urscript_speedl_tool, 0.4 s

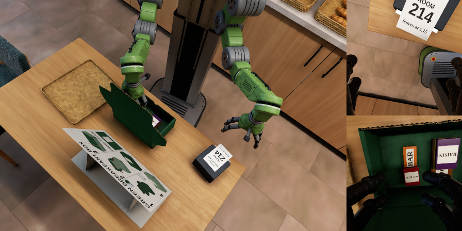R -60 952 569, 0 100 0, 74 0 -68, 51, tips 18 -33 146, 18 33 146, -18 33 146, -18 -33 146. L 402 912 418, 0 100 0, -89 0 45, 126, tips 18 74 147, 18 -74 147, -18 -74 147, -18 74 147. Base. Camera 1084, 11 88 47, 99 -12 0

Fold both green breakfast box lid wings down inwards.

speedl(in_tool([0.004, 0.003, -0.002, 0.00, 0.00, 0.00]), a=5) # right
rq_move(152) # right
set_thumb([0.000, 0.000, 0.000]) # right
set_index([0.000, 0.000, 0.000]) # right
set_middle([0.000, 0.000, 0.000]) # right
set_ring([0.000, 0.000, 0.000]) # right
speedl(in_tool([-0.004, -0.004, 0.000, 0.00, 0.00, 0.00]), a=5) # left
rq_move(0) # left
set_thumb([0.000, 0.000, 0.000]) # left
set_index([0.000, 0.000, 0.000]) # left
set_middle([0.000, 0.000, 0.000]) # left
set_ring([0.000, 0.000, 0.000]) # left
set_base([-0.047, 0.087, -0.439])
